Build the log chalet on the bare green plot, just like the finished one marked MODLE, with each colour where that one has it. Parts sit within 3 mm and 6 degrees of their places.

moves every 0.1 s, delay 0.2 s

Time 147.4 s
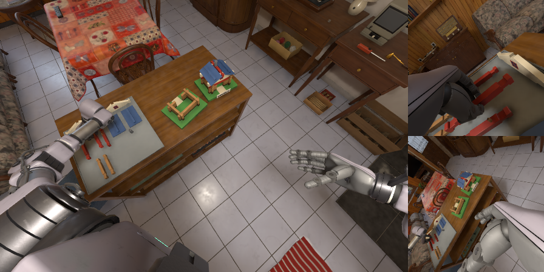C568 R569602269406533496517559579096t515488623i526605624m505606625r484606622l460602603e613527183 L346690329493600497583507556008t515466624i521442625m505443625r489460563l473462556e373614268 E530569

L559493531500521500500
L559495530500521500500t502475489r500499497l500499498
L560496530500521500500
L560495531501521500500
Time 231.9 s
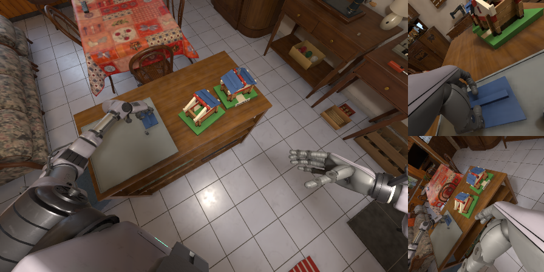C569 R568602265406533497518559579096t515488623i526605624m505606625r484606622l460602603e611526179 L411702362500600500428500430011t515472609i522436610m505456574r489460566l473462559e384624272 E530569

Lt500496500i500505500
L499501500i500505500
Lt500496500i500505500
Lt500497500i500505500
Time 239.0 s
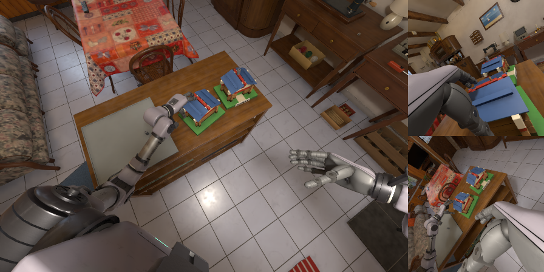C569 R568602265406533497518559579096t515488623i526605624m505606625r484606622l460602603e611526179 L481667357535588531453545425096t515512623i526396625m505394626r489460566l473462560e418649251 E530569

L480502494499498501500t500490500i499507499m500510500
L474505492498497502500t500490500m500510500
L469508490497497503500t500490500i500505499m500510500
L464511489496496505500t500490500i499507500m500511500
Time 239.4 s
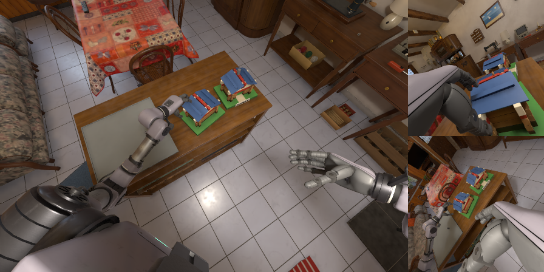C569 R568602265406533497519559579096t515488623i526605624m505606625r484606622l460602603e611526179 L472669354533589531454543423075t515498625i525408626m505408625r489460566l473462560e408646249 E530569

L462513489495494505500t500490500i499509500m500511500
L460515488494493506500t500490500i499510500m500511500
L459516488493493507500t500491500i499511500m500511500
L459516488493493506500t500491500i499511500m500506500
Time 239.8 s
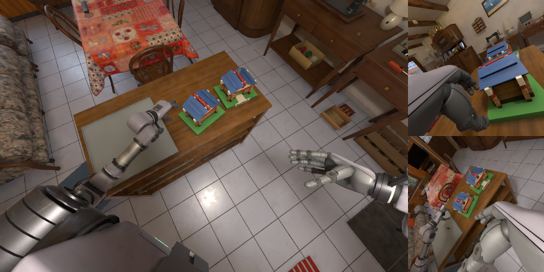C569 R568602265406533497519559579096t515488623i526605624m505606625r484606622l460602603e611526179 L457673350525593527457536417053t515487625i524417626m505420626r489460566l473462560e396641247 E530569

L459515488493493506500t500496500i499505500m500505500
L459515488493493506500t500497500i500505500m500504500
L460515489493493506500t500498499m500502499
L459516488493493506500t501488497i499507498m500505498r500500499l500500499
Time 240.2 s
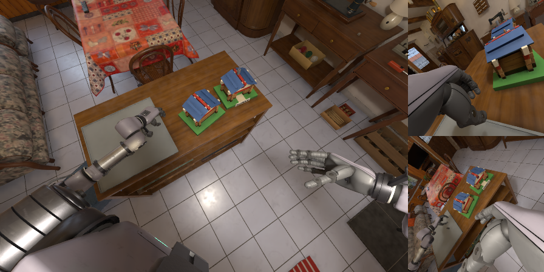C569 R568602265406533497518559579096t515488623i526605624m505606625r484606622l460602603e611526179 L438680344514597519463522410034t515478625i523428626m505430626r489460566l473462560e380630245 E530569

L462515489494494505500t500498500i500502500m500501500r500500501l500501500
L465515490495495503500t500494499i500504499m500503499r500500499l500500499
L469514491497496502500t499504501i500498501m500498501r500500501l500500501
L473513492498497502500
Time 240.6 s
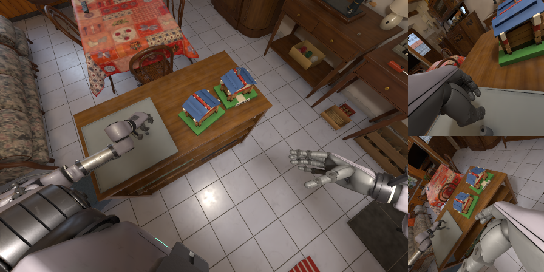C569 R568602265406533497519559579096t515488623i526605624m505606625r484606622l460602603e611526179 L419688338504599509472510405023t515472624i522433625m505433625r489460566l473463559e367615247 E530569

L482511494498499502500
L488509496499500501500
L494505498
hold
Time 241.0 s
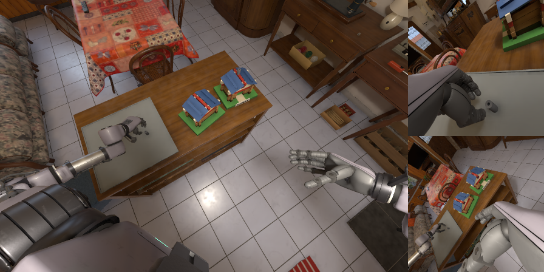C569 R568602265406533497518559579096t515488623i526605624m505606625r484606622l460602603e611526179 L410693336502600507474507404028t515474624i522431626m505432625r489460566l473462560e364611247 E530569

hold
hold
L504502499
L508504498
L511507498
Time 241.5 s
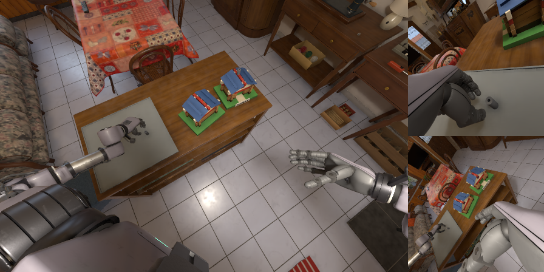C569 R568602265406533497518559579096t515488623i526605624m505606625r484606622l460602603e611526179 L409693335502600507474507404028t515475624i522431626m505432625r489460567l473462560e364610246 E530569

L511510498
L507513498
L502513499
L500510500
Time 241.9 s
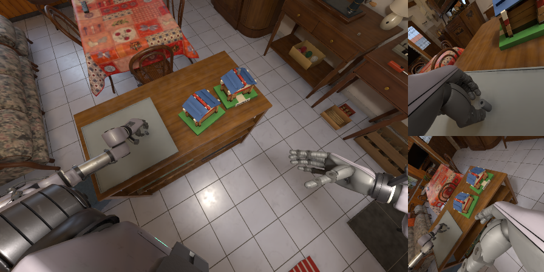C569 R568602265406533497518559579096t515488623i526605624m505606625r484606622l460602603e611526179 L414697334502600507474507404028t515475624i522431626m505432625r489460567l473462560e369618242 E530569

L500507500t500498500i500503500m500502500
Lt500495500i499506500m500505500
Li499506500m500505500
L500500500t500496500i499506500m500505500
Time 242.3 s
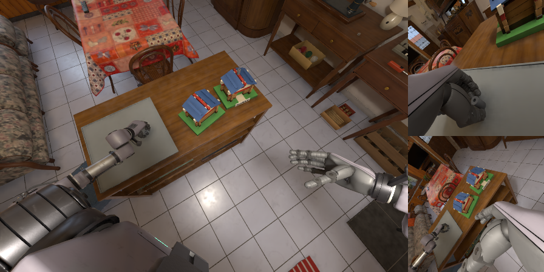C569 R568602265406533497518559579096t515488623i526605624m505606625r484606622l460602603e611526179 L414701334502600507474507404026t515474624i522433626m505433625r489460567l473462560e373624240 E530569

Lt500496500i499506500m500505500
Li499507500m500505500
Lt500501500i500503499m500505500
Li500501499m500505500
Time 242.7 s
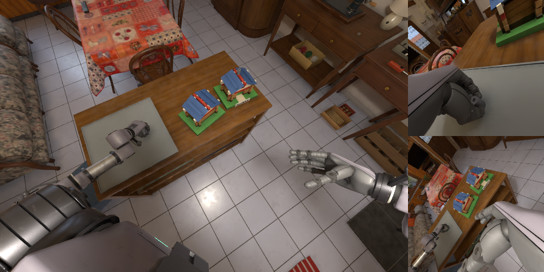C569 R568602265406533497518559579096t515488623i526605624m505606625r484606622l460602603e611526179 L414701334502600507474507404015t515469624i522440626m505439625r489460567l473462560e373624240 E530569

L500497500m500506500
L501489500t501495499i500504499m500501499r500500499l500500499
L505480502t501489498i499506499m500501498r500500497l500500498
L518471507500502500500t501487497i499506499m500502498l500500497
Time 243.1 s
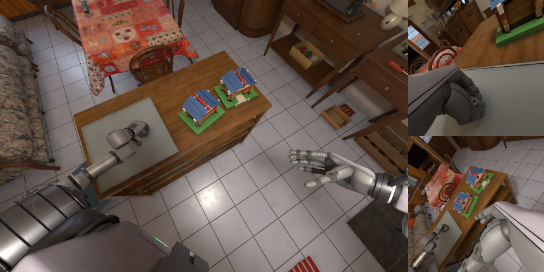C569 R568602265406533497518559579096t515488623i526605624m505606625r484606622l460602603e611526179 L414701334502600507474507404013t515471625i521442625m505444626r489460567l473462560e373623240 E530569

L533465511500505500500t501491498r500500497
L546466516500508500500r500500497l500500498
L553471519500511500500r500500497l500500498
L557475519500513500500r500500497l500500498
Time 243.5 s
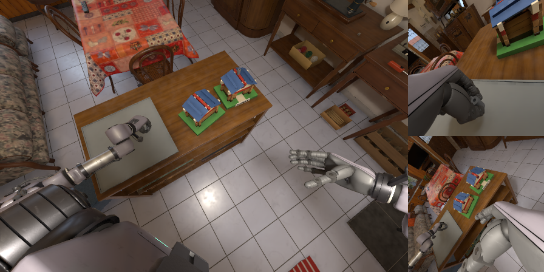C569 R568602265406533497518559579096t515488623i526605624m505606625r484606622l460602603e611526179 L422689337502600507471507405010t515468624i521443626m505443625r489460563l473462557e370620245 E530569

L559476520500514500500
L558476520500514500500t500492498r500499497l500500498
L558476521500514500500
L557477520500513500500
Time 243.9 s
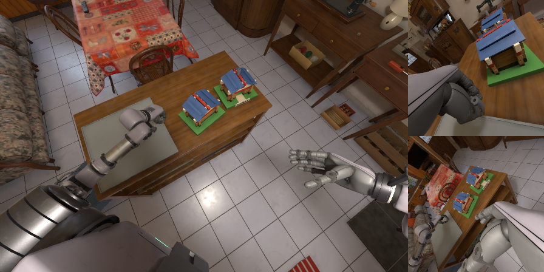C569 R568602265406533497518559579096t515488623i526605624m505606625r484606622l460602603e611526179 L446677345503600506454507412010t515468624i521443626m505443625r489460560l473462555e390636252 E530569

L559476520500513500500t501492498r500499499l500499498
L558477520500513500500
L556477520500513500500
L554479519500510500500
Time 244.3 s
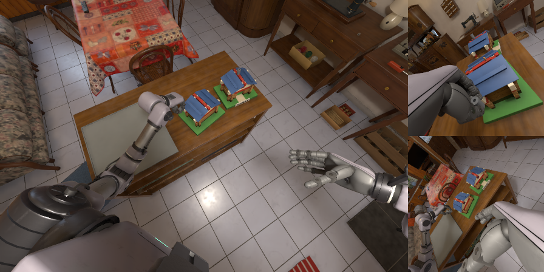C569 R568602265406533497518559579096t515488623i526605624m505606625r484606622l460602603e611526179 L476665355505600506435507425010t514468624i521443626m505443625r488458557l473462552e429646267 E530569

L548483517500507500500r500499499l500499499
L533493511
L518501507500501500500
L507504502
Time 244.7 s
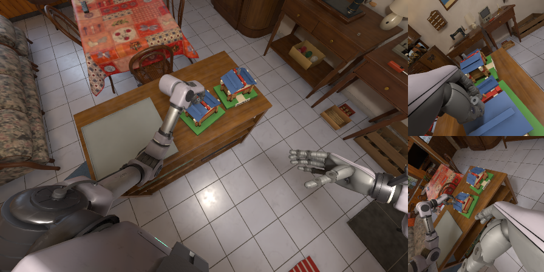C569 R567601267406533497518559579096t515488623i526605624m505606625r484606622l460602603e609526182 L497657365505600504425507435010t514468624i521443626m505443625r488458556l472461551e450640279 E530569

L502501501
hold
hold
L500500500500500499500
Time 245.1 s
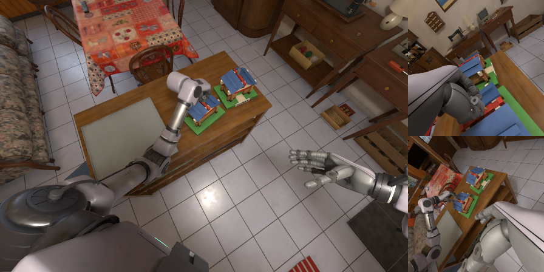C569 R568602265406533497518559579096t515488623i526605624m505606625r484606622l460602603e611526179 L501658364505600504424506435010t514468624i521443626m505443625r488457556l472461551e453640277 E530569

L499502501497500496500
L498505502494499494500
L498505501495499496500
L500505500
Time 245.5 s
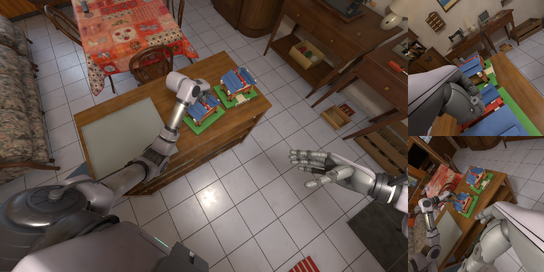C569 R568602265406533497518559579096t515488623i526605624m505606625r484606622l460602603e611526179 L501659364510599500425507434010t514468624i521443626m505443625r488457556l472461551e451640279 E530569

L500506500
L499506500
L500506500
L500506500
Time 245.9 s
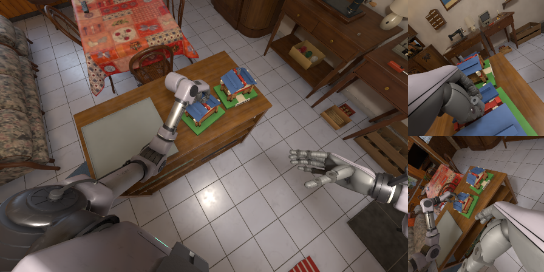C569 R568602265406533497518559579096t515488623i526605624m505606625r484606622l460602603e611526179 L501662364511599498425507434010t514468624i521443626m505443625r488457556l472461551e450640278 E530569

L500505500
L500504500
hold
Lt502492498i499507497m500502499l500499500
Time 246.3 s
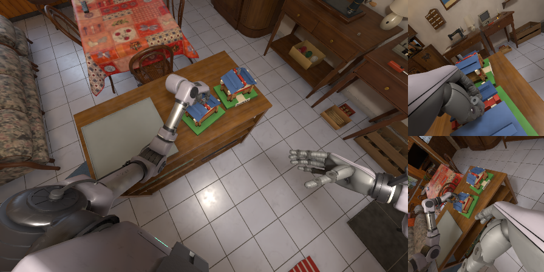C569 R568602265406533497518559579096t515488623i526605624m505606625r484606622l460602603e611526179 L501664364511599498425507434010t514468624i521443626m505443625r488457556l472461551e450641278 E530569

Lt502490497m500503499
Lt502489497i499507497m500503498
Lt501494498i500504498m500502499
L500501500500501500500t500499500i500501500m500501500
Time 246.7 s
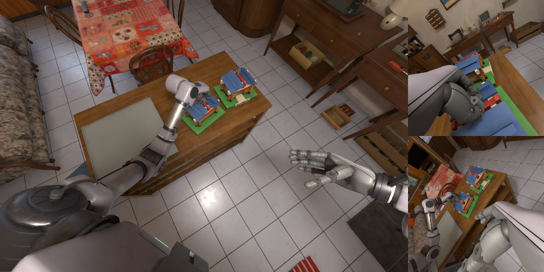C569 R568602265406533497518559579096t515488623i526605624m505606625r484606622l460602603e611526179 L501664364511599498425507434010t515468624i521443625m505443625r488457556l472460551e450641278 E530569

Lt500501500i500500501m500499500
L500500500500500500500t500501500i500499500m500499500
Lt500501500m500498500
Lt500501500i500499499
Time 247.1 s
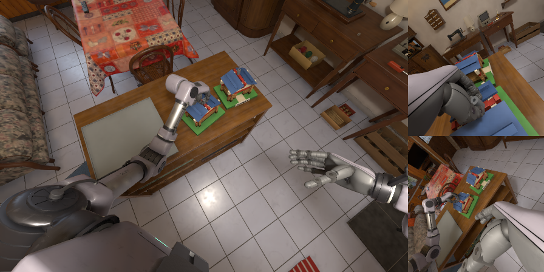C569 R568602265406533497518559579096t515488623i526605624m505606625r484606622l460602603e611526179 L501664364511599498425507435012t515470625i521442626m505443625r488457556l472460551e450641278 E530569

Lt500505500i500495500m500495500
Lt500507500i501490500m500491500r500502504l500502503
L500499500t500504500i501492500r500503506l500501504
L500497500t500501500m500496500r500502507l500501504
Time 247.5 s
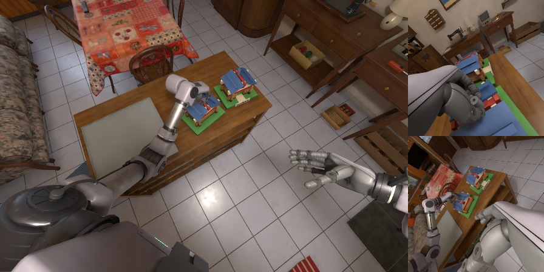C569 R568602265406533497518559579096t515488623i526605624m505606625r484606622l460602603e611526179 L501664364511599498425507434023t514474625i522437626m505437625r488458557l472460552e450641278 E530569

L499492499t501498500i500499500r500501506l500501505
L499483497r500500504
L498477487t500502500i500497500m500497500l500501503
L497473468t500506500i501494500m500493500
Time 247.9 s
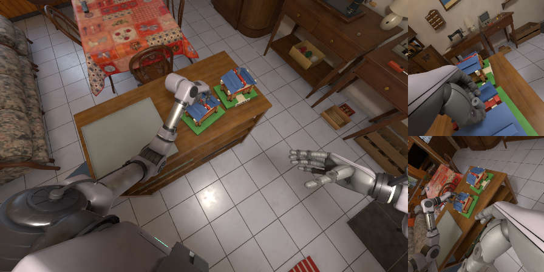C569 R568602265406533497518559579096t515488623i526605624m505606625r484606622l460602603e611526179 L501660363511599498425507434027t515474625i522432625m505433625r489460565l473462558e450640279 E530569

L494475451t500509500i501491500m500491500
L494480444t500510500i501490500m500490500
L494486450t500511500i501490500m500489500
L496490463
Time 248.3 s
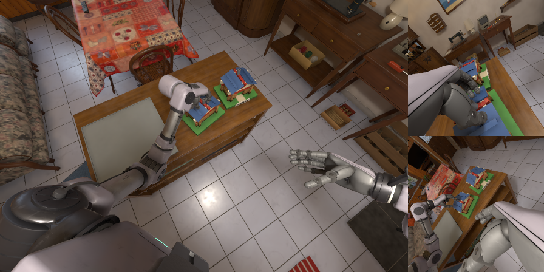C569 R568602265406533497518559579096t515488623i526605624m505606625r484606622l460602603e611526179 L499649345511599499425508434045t515483625i523423625m505423625r489460566l473462559e450646267 E530569

L497494479m500496500
L499498491
Li500499500
hold
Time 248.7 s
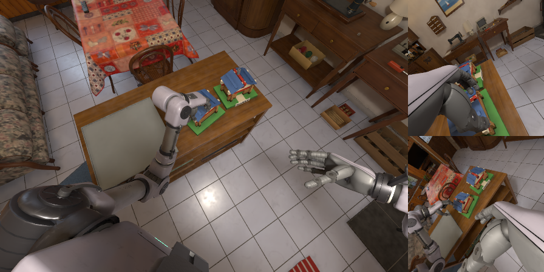C569 R568602265406533497518559579096t515488623i526605624m505606625r484606622l460602603e611526179 L497646334511599499425508434060t515491625i524416625m505416625r489460566l473462559e453648259 E530569

hold
hold
hold
hold
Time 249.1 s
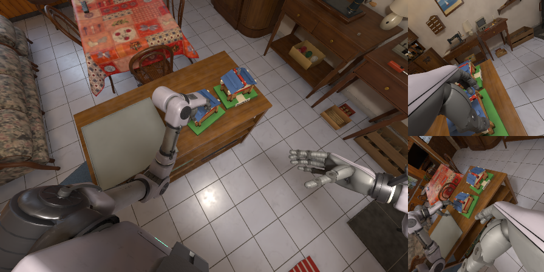C569 R568602265406533497518559579096t515488623i526605624m505606625r484606622l460602603e611526179 L497647334511599498425507434060t515491625i524416625m505416625r489460566l473462559e453648259 E530569

hold
hold
hold
hold
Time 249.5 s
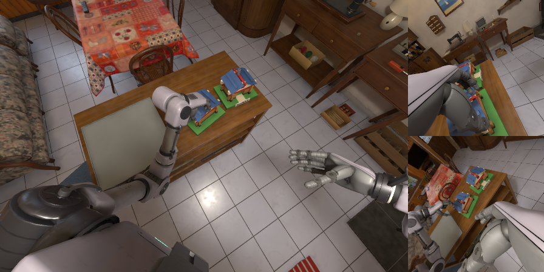C569 R568602265406533497518559579096t515488623i526605624m505606625r484606622l460602603e611526179 L497647334511599498425507434060t515491625i524416625m505416625r489460566l473462559e453648259 E530569

done
